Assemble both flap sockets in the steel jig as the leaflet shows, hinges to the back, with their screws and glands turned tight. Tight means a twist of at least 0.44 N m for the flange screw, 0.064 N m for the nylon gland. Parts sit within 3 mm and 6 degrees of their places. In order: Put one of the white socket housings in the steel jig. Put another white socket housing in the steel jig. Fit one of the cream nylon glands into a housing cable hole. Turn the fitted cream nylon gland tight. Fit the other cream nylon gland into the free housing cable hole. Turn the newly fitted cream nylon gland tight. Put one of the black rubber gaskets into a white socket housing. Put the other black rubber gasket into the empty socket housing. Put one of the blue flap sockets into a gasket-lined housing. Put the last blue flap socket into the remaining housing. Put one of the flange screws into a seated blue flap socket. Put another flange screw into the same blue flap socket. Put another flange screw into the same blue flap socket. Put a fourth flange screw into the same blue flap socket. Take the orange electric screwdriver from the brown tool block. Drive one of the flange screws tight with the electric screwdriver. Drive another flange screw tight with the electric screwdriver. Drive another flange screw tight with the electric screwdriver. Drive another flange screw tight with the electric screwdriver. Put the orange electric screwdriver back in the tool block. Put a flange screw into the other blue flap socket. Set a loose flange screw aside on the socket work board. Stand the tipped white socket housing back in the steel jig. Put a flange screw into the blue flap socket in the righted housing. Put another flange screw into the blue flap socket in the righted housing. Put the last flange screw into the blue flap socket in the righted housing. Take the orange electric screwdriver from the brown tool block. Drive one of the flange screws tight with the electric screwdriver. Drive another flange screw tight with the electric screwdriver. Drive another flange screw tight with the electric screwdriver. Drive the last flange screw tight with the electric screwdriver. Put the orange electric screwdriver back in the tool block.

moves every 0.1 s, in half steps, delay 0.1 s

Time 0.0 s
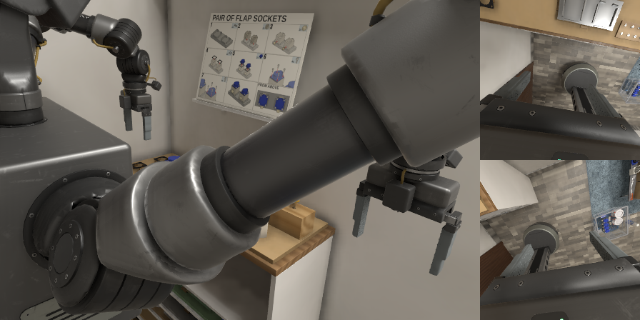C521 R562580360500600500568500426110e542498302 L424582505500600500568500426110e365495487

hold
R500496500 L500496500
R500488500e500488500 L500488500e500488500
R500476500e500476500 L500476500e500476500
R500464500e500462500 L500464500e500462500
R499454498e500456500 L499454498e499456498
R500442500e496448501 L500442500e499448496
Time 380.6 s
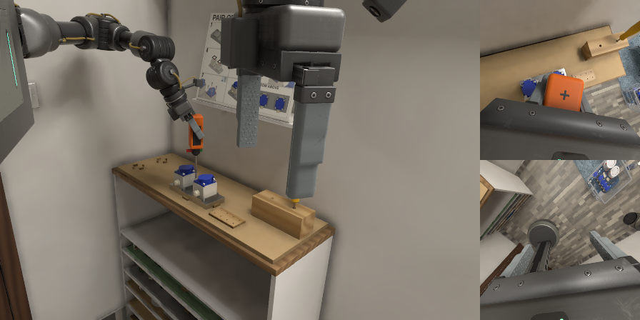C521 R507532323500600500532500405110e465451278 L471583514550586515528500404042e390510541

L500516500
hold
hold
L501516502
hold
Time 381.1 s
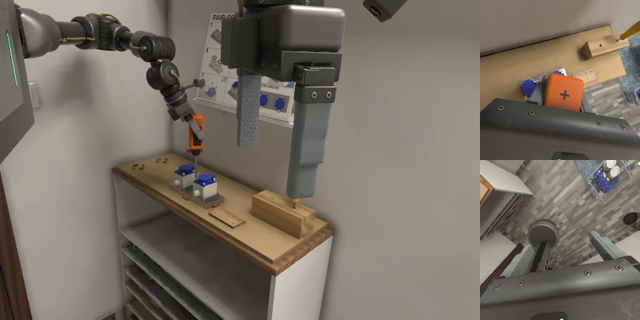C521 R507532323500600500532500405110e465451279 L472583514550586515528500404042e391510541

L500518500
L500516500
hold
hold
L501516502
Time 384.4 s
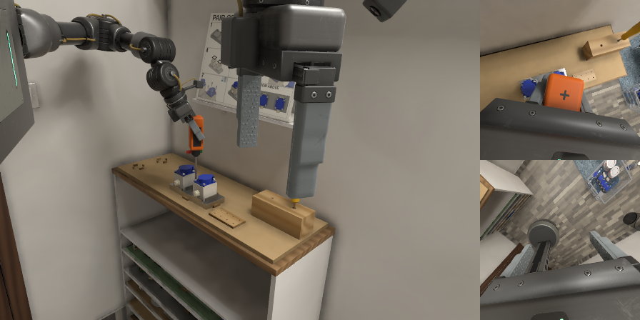C521 R507532323500600500532500405110e465451279 L472584514549586515529500404042e391510541

L500506503498484501500
L500504503498484501500
L500502503500488500500
L500500500501492502500
hold
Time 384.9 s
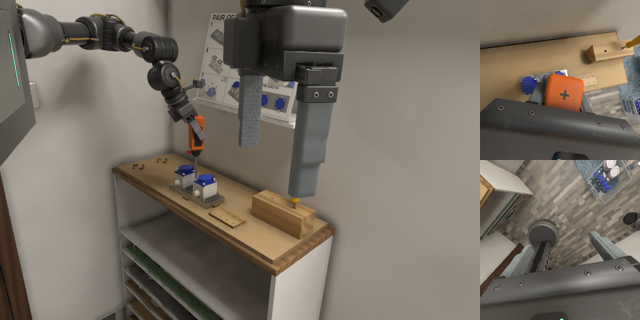C521 R508532323500600500532500405110e465451279 L471584515547586521540500408042e395509540

hold
hold
L497496500
L497492500
L498486501
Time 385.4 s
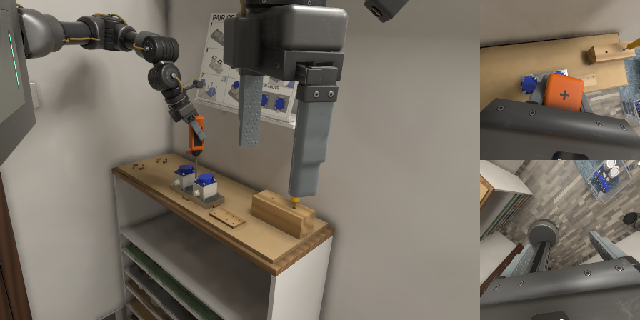C521 R508532323500600500532500405110e465451279 L472584515547586521541500409042e396509540

L500480500
L499472498
L503466498500502500500
L529464499500510500500
L558474498500516500500
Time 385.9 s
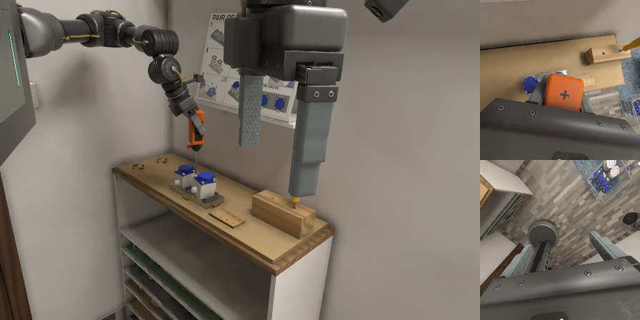C521 R508532323500600500532500405110e465451279 L472579515546586520540500409042e395507540

L579500498500520500500
L579522498500520500500e541510486
L552522500502514499500
L522508499500508497500
hold
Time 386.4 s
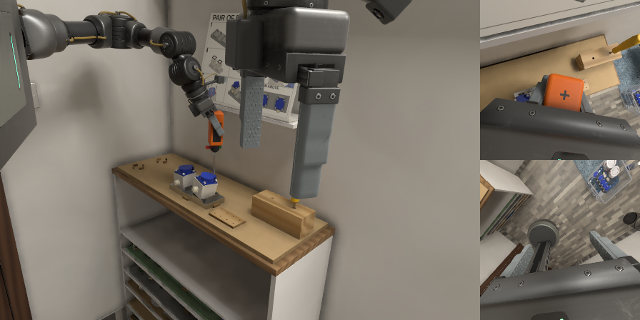C521 R508532323500600500532500405110e464451279 L488580514549586514527500404042e403507537

hold
hold
hold
hold
L502500496
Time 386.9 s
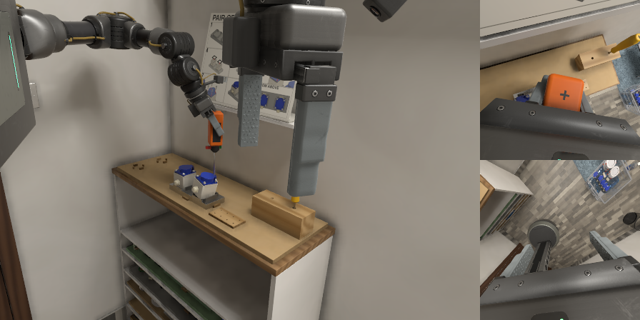C521 R508532323500600500532500405110e464451279 L487580514550586513527500404042e402508537

L502500496
hold
hold
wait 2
L500492500
L500482500
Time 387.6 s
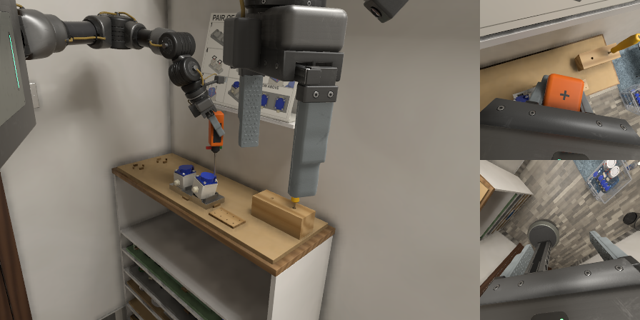C521 R508532323500600500532500405110e465451279 L488580514549586514527500404042e403508537

L500468500
L495460496
L479462481
L463472462
L450488450
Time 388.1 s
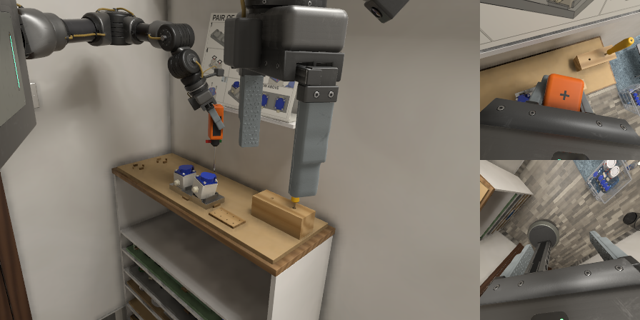C521 R508532323500600500532500405110e465451279 L487574513549586513527500404042e402505537

L444500449
L448512454
L457520464
L475518479
hold
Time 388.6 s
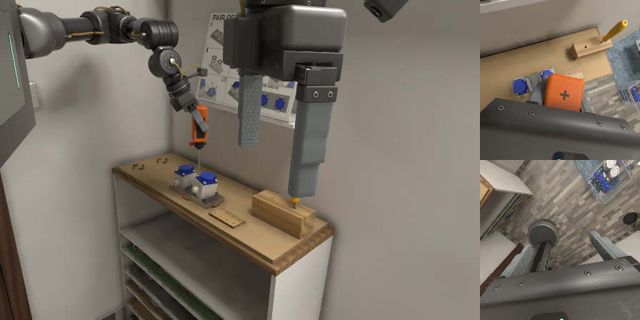C521 R508532323500600500532500405110e464451279 L475574502550586514527500404042e401504537

hold
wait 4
L497496500
hold
hold
hold
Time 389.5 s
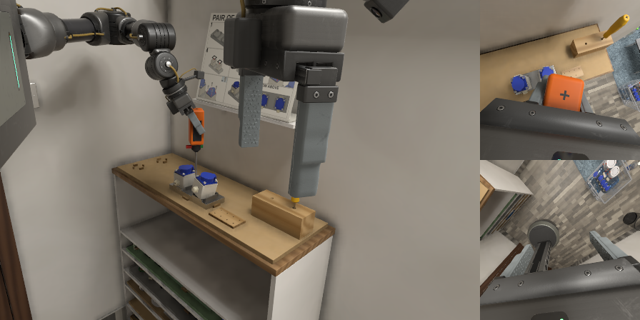C521 R508532323500600500532500405110e465451279 L473575501549586514527500404042e401505538

L500526500e503510500
L502556503e501526502
L503578505
L505576507
L505562507
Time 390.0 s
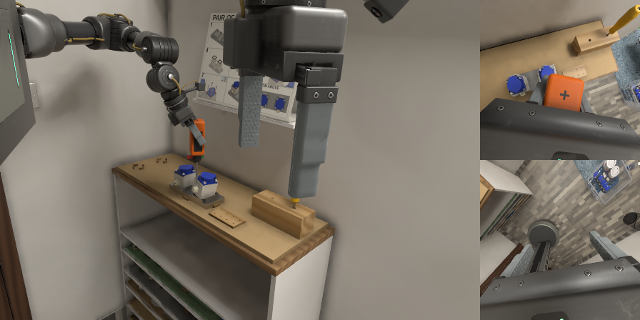C521 R508532323500600500532500405110e465451278 L474586502549586514527500404042e402509538

L503544505
L502526503
L501514502
hold
L500500500
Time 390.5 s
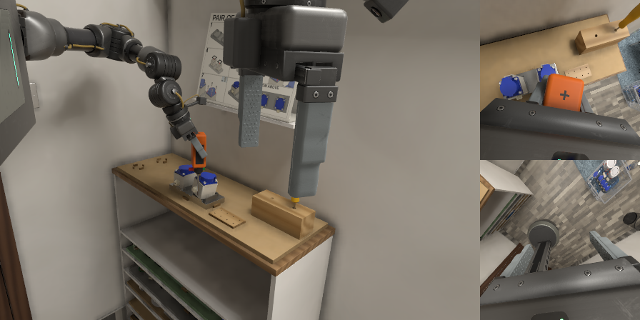C521 R508532323500600500532500405110e465451278 L475595503549586514527500404042e401516538

hold
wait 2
L500498500
L501498502
L503498500
L504498502
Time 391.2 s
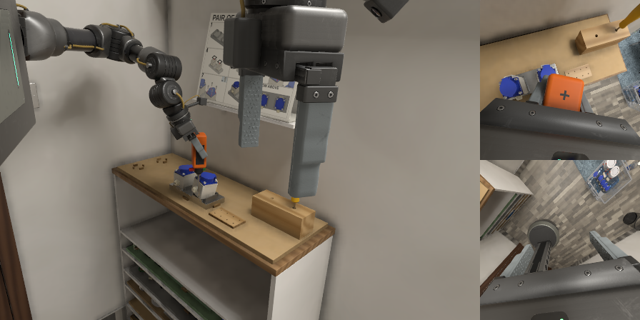C521 R508532323500600500532500405110e465451278 L475595503549586514527500404042e401517538

hold
L503496500
L503496500
hold
L502498503
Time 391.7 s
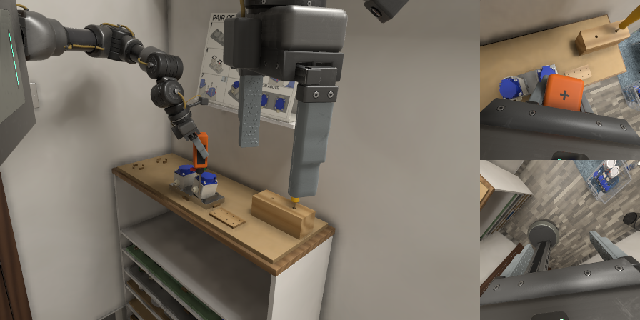C521 R508532323500600500532500405110e465451279 L476595504549586513527500404042e401516537

L502498503
L504498502
L504498502
hold
L501498502
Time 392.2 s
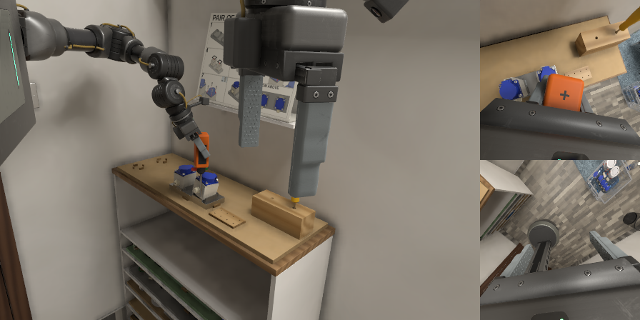C521 R508532323500600500532500405110e465451278 L477595504549586513527500404042e402517537

L503498500
hold
hold
hold
hold
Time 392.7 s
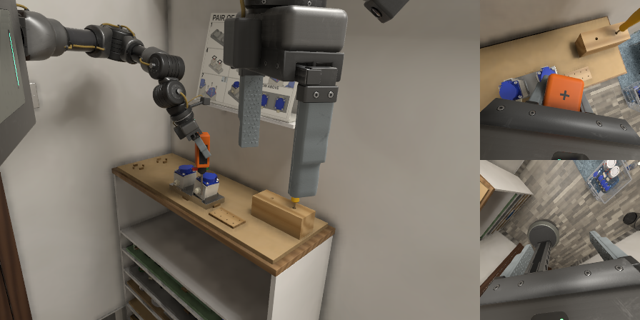C521 R508532323500600500532500405110e465451278 L478595505549586513527500404042e402517537

hold
L494496495
L490494490
L480492485
L471492484
L458492500
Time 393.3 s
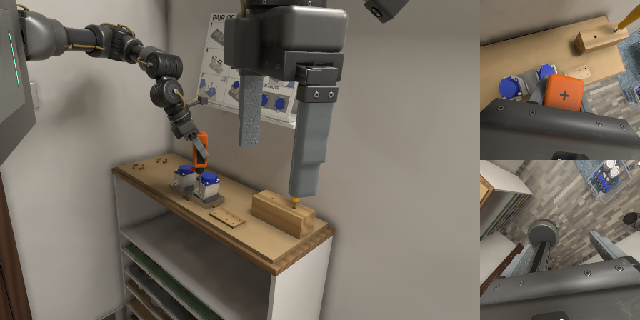C521 R508532323500600500532500405110e465451278 L475595503549586514527500404042e402516537

L451494520
L448496541
L455498551
L479498557e442492512
L503498557
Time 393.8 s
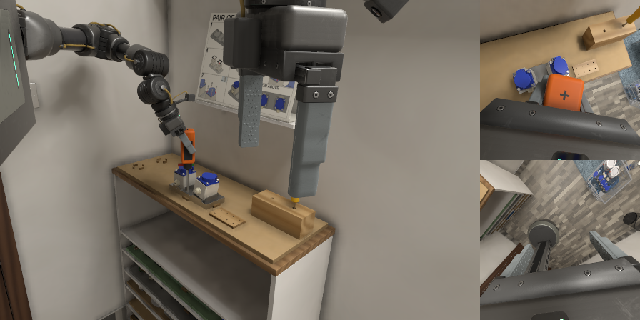C521 R507532323500600500532500405110e465451278 L465594510549586514527500404042e389516541

L528498554
L545500549
L547500543
L540500535
L525500521
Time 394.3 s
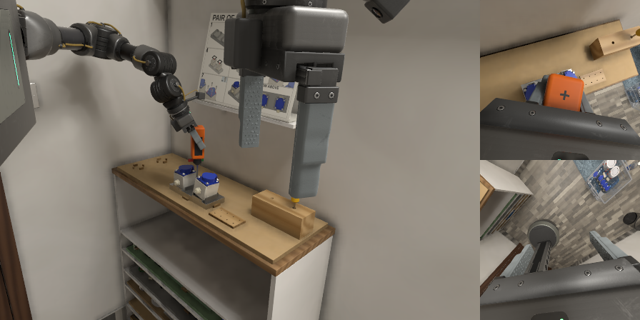C521 R508532323500600500532500405110e465451278 L474595523549586513527500404042e387516542

L513498508
L506498498
hold
hold
hold
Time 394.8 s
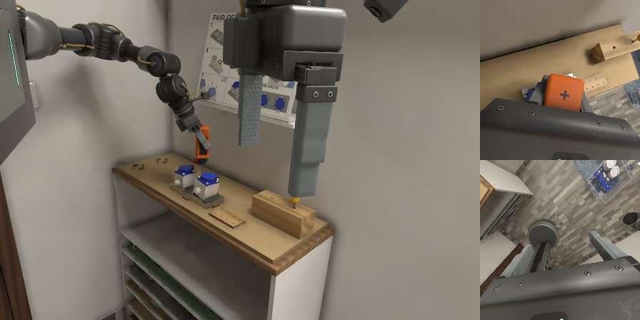C521 R508532323500600500532500405110e465451278 L476595524549586514527500404042e389516541

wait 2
L502496499
hold
L502496496
L502498496
hold
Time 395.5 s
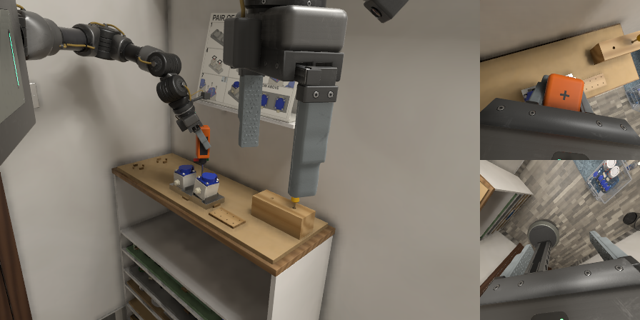C521 R508532323500600500532500405110e465451279 L476595524549586514527500404042e389516541

L500498497
hold
L500498497
hold
L500498497
hold
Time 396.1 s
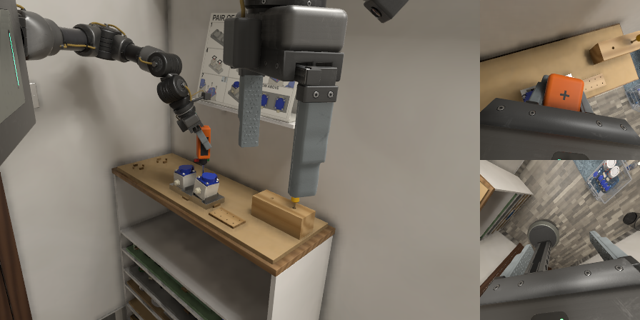C521 R508532323500600500532500405110e465451279 L477595523549586514527500404042e390516541

hold
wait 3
L502496499
hold
hold
L499498498
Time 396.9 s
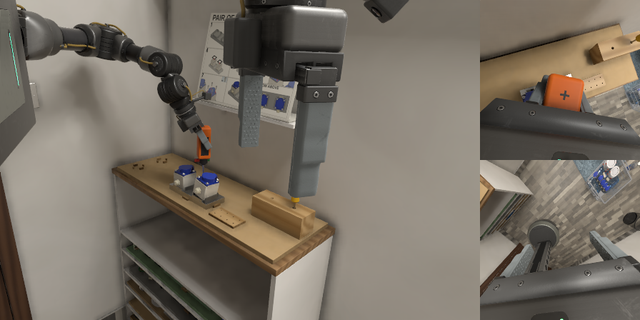C521 R508532323500600500532500405110e465451279 L477595523549586514527500404042e390516541

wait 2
L497498502
L493496505
L490494507
L489488508
L489468505
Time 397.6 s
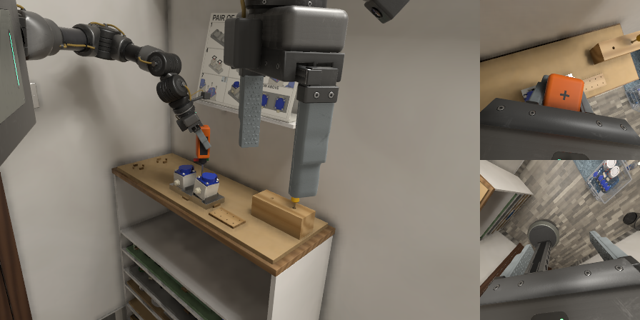C521 R508532323500600500532500405110e465451279 L476594524549586514527500404042e389516541

L490442500
L490422493e491460501
L491414484e498456501
L496424473e513460498
L503442463
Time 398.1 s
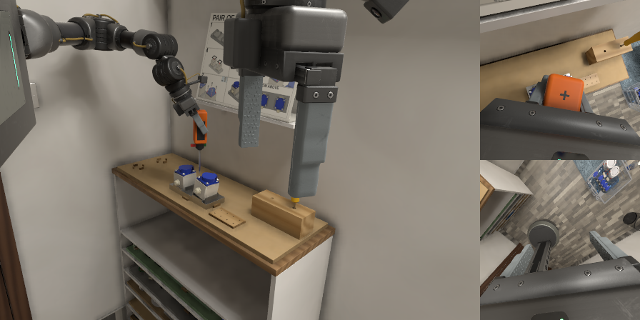C521 R508532323500600500532500405110e465451279 L474579523550586514527500404042e386510542

L513470456
L520488456
L517496468
hold
hold
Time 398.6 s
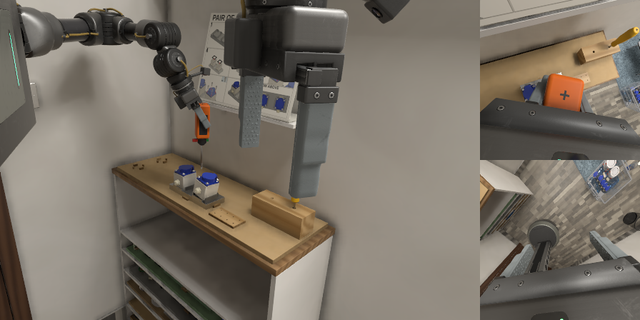C521 R508532323500600500532500405110e465451279 L477574514549586514527500404042e394506540

hold
hold
L500498500
L504502499
L512508499
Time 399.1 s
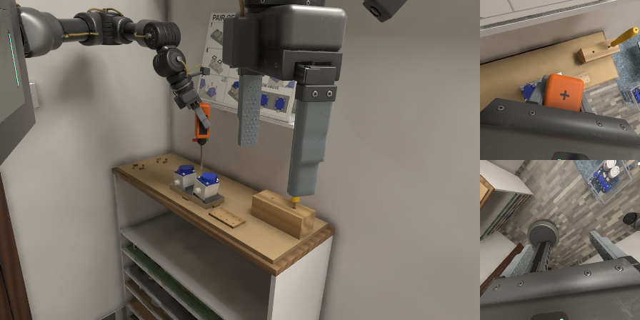C521 R508532323500600500532500405110e465451279 L477574514549586514527500404042e394506540

L516514498
L514516500
L507514500
hold
hold
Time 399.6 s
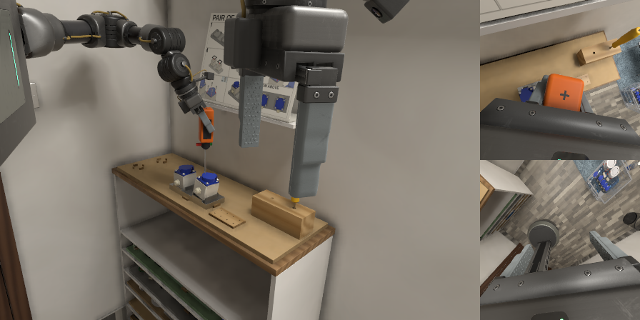C521 R508532323500600500532500405110e465451279 L480578514549586514527500404042e397507539

L499496498
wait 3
L499500498
L499502498
L499504498
L499506498
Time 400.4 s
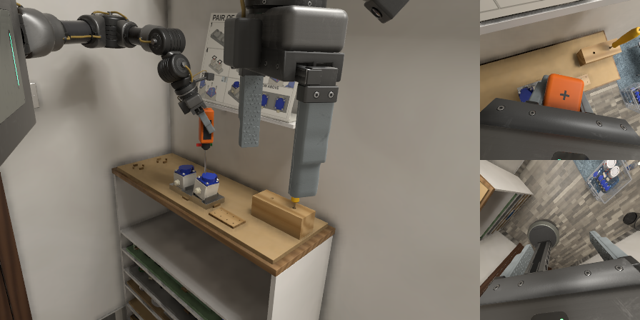C521 R508532323500600500532500405110e465451279 L480578514549586514527500404042e397508539

L499506498
L497508500
hold
L500500500
L500500500
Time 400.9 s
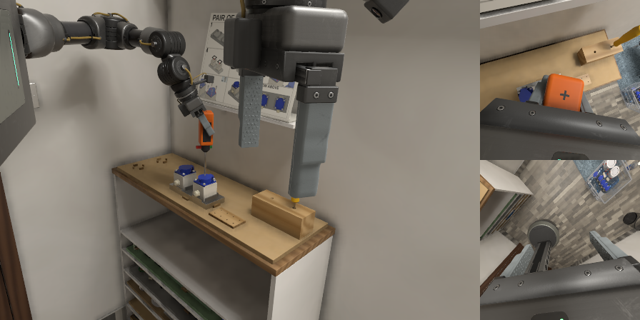C521 R508532323500600500532500405110e465451279 L480580514549586514527500404042e397509539

L499504498
L499506498
L497506500
L498506501
L497506502
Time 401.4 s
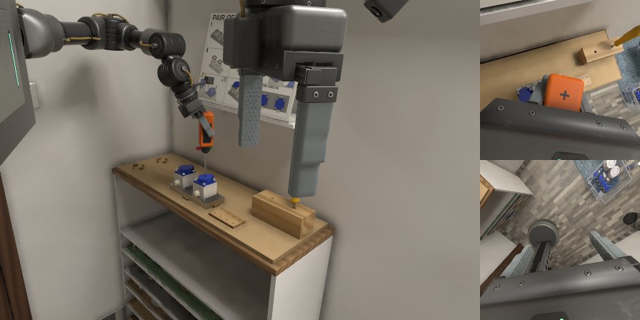C521 R508532323500600500532500405110e465451279 L480581514549586514527500404042e397509539

L497506502
L495506503
L495506503
L495506503
L494506502
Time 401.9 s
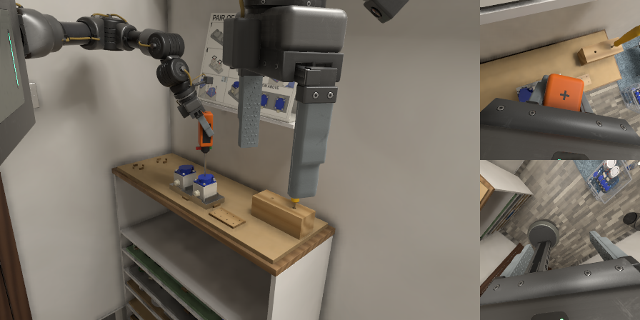C521 R508532323500600500532500405110e465451278 L479581514550586513527500404042e396510540

L494506502
L495506503
L495506503
L495506503
hold
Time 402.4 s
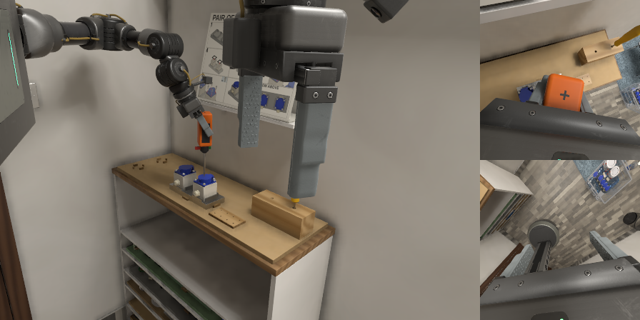C521 R508532323500600500532500405110e465451278 L479581514550586513527499404042e395510540

hold
hold
hold
hold
hold
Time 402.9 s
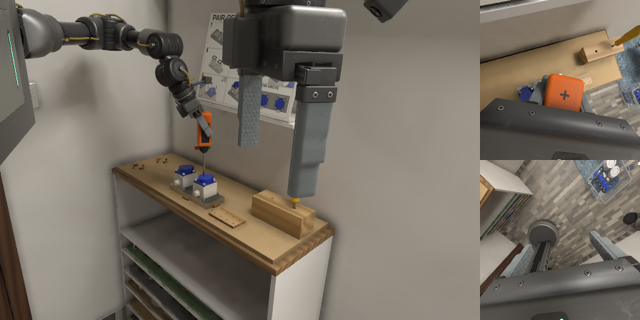C521 R507532323500600500532500405110e465451279 L478581515550586514527500404042e395510540

hold
hold
hold
hold
hold
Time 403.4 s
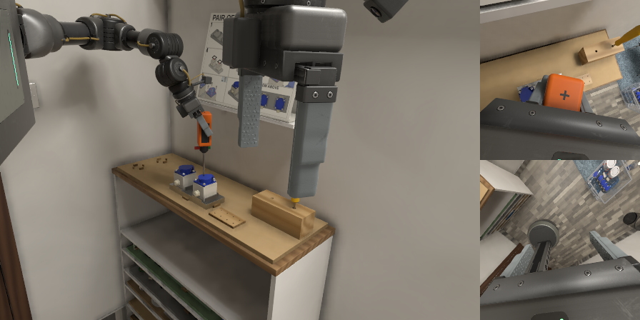C521 R507532323500600500532500405110e465451279 L478581515550586514527500404042e395510540

hold
hold
hold
hold
hold
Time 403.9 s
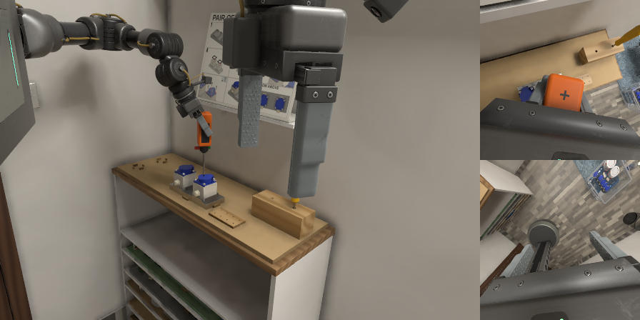C521 R507532323500600500532500405110e465451279 L478581515550586514527500404042e395510540

hold
hold
hold
hold
hold
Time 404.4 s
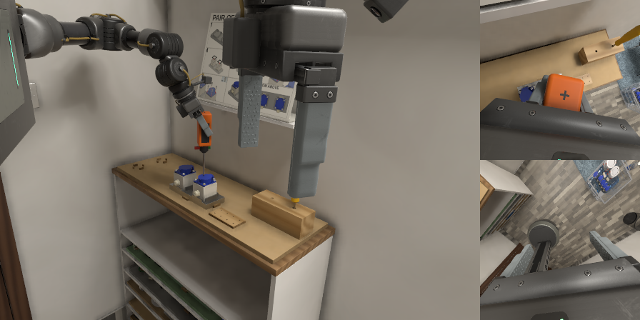C521 R507532323500600500532500405110e465451279 L478581515550586514527500404042e395510540

hold
hold
hold
hold
hold
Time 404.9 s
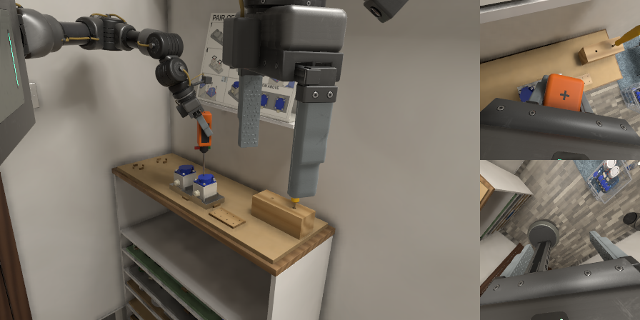C521 R507532323500600500532500405110e465451279 L478581515550586514527500404042e395510540

hold
hold
hold
hold
hold
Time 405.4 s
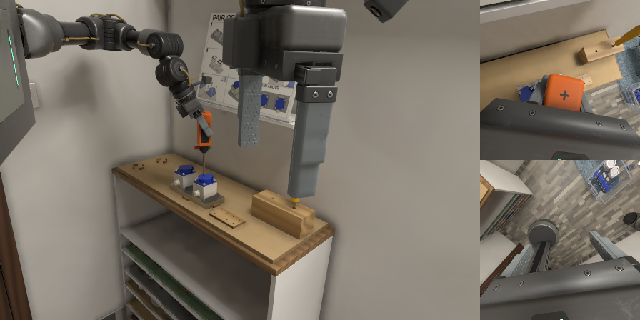C521 R507532323500600500532500405110e465451279 L478581515550586514527500404042e395510540

hold
hold
hold
hold
hold
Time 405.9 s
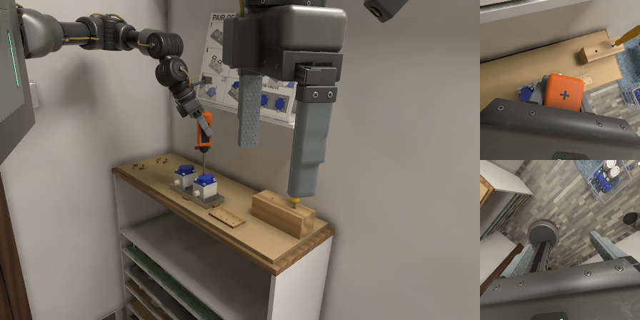C521 R507532323500600500532500405110e465451279 L478581515550586514527500404042e395510540

hold
hold
hold
hold
hold
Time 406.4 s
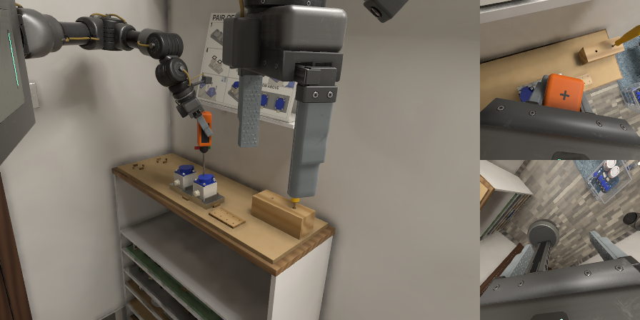C521 R507532323500600500532500405110e465451279 L478581515550586514527500404042e395510540

hold
hold
hold
hold
hold
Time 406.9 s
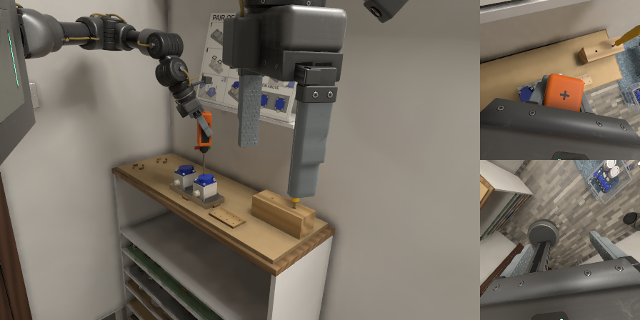C521 R507532323500600500532500405110e465451279 L478581515550586514527500404042e395510540

hold
hold
hold
hold
hold
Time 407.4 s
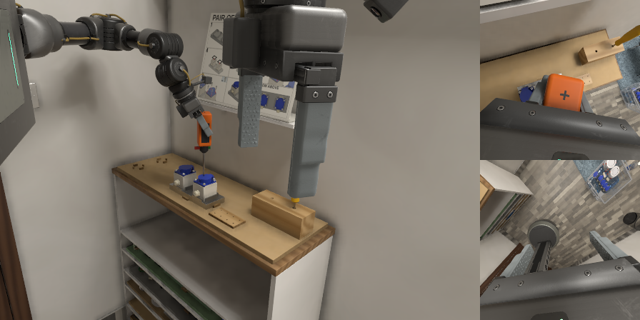C521 R507532323500600500532500405110e465451279 L478581515550586514527500404042e395510540

hold
hold
hold
hold
hold
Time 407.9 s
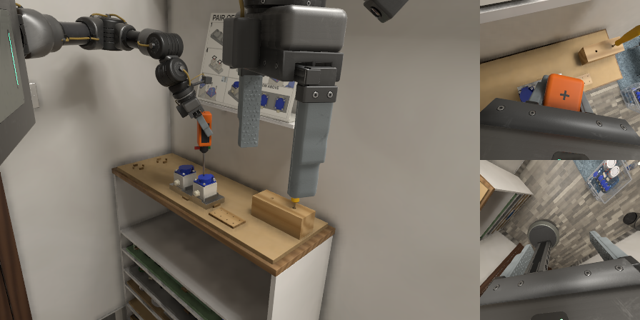C521 R507532323500600500532500405110e465451279 L478581515550586514527500404042e395510540

hold
hold
hold
hold
hold
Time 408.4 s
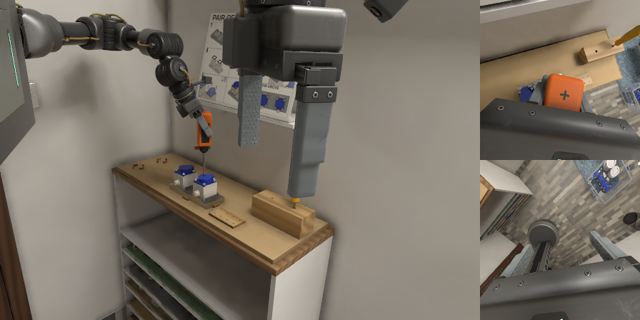C521 R507532323500600500532500405110e465451279 L478581515550586514527500404042e395510540

hold
hold
hold
hold
hold
